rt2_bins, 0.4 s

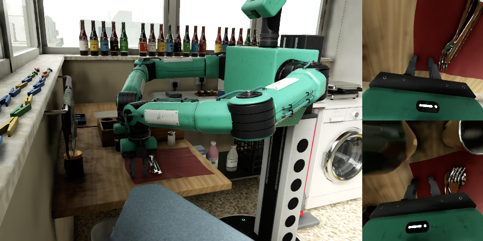R 605 -66 15, 0 0 -100, -100 7 0, 32. L 614 104 16, 0 -1 -100, -100 7 0, 30. Camera 828 925 450, -38 -88 -28, -92 39 3

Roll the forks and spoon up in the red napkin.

0 128 127 127 128 128 128 181 128 128 127 128 128 128 186
